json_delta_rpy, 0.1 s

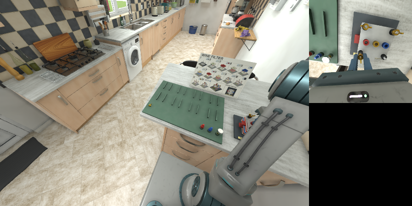R 511 -232 141, -1 0 -100, 24 -97 -1, 16. Base. Camera -6 183 669, 59 27 -76, 42 -91 0

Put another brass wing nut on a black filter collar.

{"arm": {"position": {"x": -1.5, "y": -0.2, "z": -1.4}, "rotation": {"roll": -0.2, "pitch": -0.1, "yaw": 0.0}, "grip": 0.06}}
